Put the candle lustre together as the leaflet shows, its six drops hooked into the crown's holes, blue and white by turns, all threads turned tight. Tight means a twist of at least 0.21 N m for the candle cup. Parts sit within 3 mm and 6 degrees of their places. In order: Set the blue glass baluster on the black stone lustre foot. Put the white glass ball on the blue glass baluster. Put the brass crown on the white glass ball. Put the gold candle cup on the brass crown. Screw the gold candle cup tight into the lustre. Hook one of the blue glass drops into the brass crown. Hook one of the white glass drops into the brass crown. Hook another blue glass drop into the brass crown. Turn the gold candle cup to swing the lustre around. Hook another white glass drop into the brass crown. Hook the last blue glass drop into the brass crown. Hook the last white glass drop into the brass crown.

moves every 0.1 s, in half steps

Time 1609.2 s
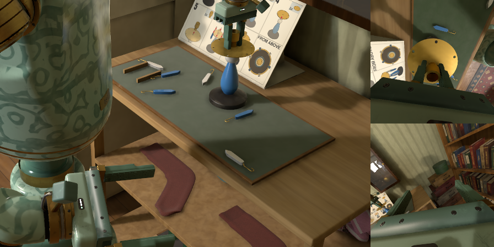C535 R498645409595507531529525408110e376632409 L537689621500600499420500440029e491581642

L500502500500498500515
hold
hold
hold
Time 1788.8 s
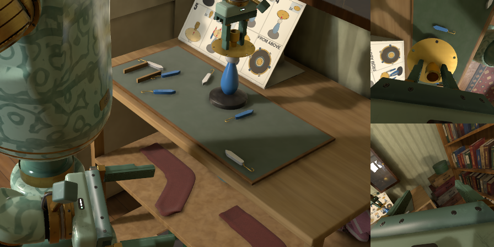C535 R498645409595507531529525408110e376633409 L537689621500600499420499440044e491582642

L500500500500500500460
L500500500500500500460
hold
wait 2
L500500500500500500471
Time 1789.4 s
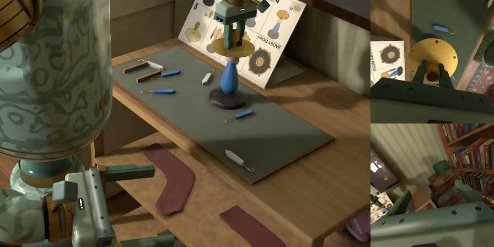C535 R498645409595507531529525408110e376633409 L537689621500600499420499440029e491581642

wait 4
L500502500
hold
hold
L500502500500500500515
Le497508504
L500500500
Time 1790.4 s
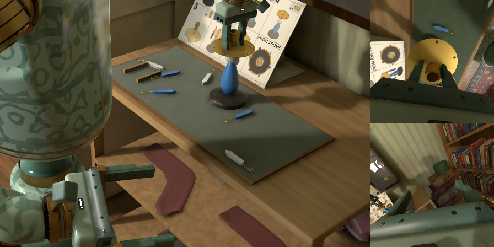C535 R498645409595507531529525408110e376632409 L537689621500600499420500440044e491582642

hold
hold
L498500500500500500460
L498500500500500500460
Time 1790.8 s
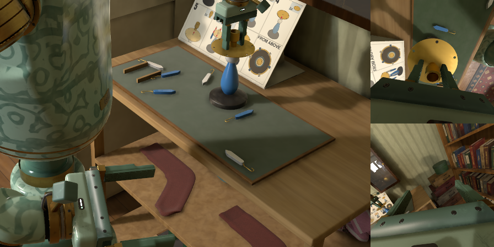C535 R498645409595507531529525408110e376632409 L537689621500600499420500440030e491582643

L500500500500500500470
L500500500
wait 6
L500502500
hold
hold
L500502500500500500515
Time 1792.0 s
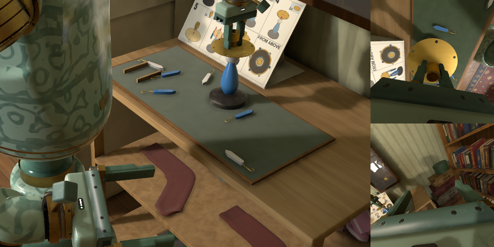C535 R498645409595507531529525408110e376632409 L537689621500600499420500440031e491582643

hold
L500500500
hold
L500500500500500500460
L498500500500500500460
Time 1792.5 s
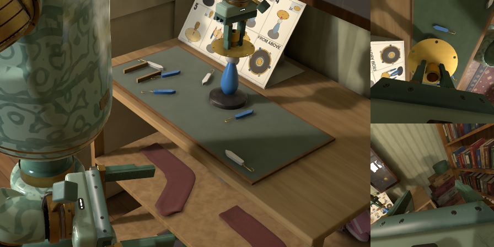C535 R498645409595507531529525408110e376632409 L537689621500600499420500440029e491582643

L498500500500500500468
hold
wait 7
L500500500500500500515
hold
